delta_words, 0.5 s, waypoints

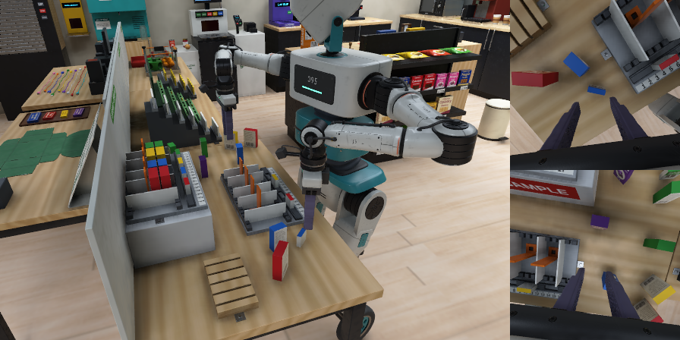R -120 544 1274, 0 100 -1, -31 1 95, 42. L 135 606 805, -2 100 0, 14 0 99, 60. Base. Camera 706, -1 49 87, 100 3 0

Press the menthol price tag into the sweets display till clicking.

R left 31 up 1 away 75 tipaway 1 L left 17 down 34 away 8 cw 20 tipright 1 B500500501
